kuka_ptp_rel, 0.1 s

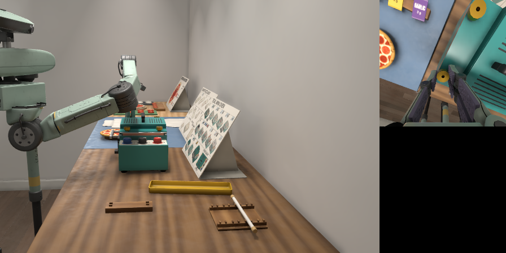R joints -30 109 -73 86 -71 108 69, 350 503 176, 0 0 -100, 80 -60 0, 24. Torso joints 617. Base. Camera 1209 -1003 473, -34 92 -20, 94 35 2

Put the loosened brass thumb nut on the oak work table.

PTP_REL {A1 -0.25, A2 -0.65, A3 0.71, A4 -0.17, A5 -0.66, A6 0.76, A7 -12.87}
GRIP(20.0)
